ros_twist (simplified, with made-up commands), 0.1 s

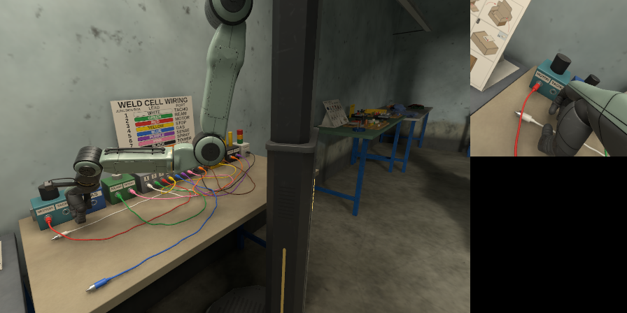R 555 248 37, 5 13 -99, 92 -38 0, 12, tips 22 35 128, 23 79 130, 8 52 89, -13 48 80. Base. Camera -198 664 458, 36 -88 -30, -93 -37 -3

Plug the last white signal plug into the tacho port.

twist: {linear: {x: 0.000, y: 0.000, z: 0.000}, angular: {x: 0.00, y: 0.00, z: 0.00}}
gripper: {position: 0.012}
thumb: {thumb_x: 0.000, thumb_y: 0.000, thumb_z: 0.000}
index: {index_x: 0.000, index_y: 0.000, index_z: 0.000}
middle: {middle_x: 0.000, middle_y: 0.000, middle_z: 0.000}
ring: {ring_x: 0.000, ring_y: 0.000, ring_z: 0.000}
cmd_vel: {linear: {x: 0.000, y: 0.000}, angular: {z: 0.00}}
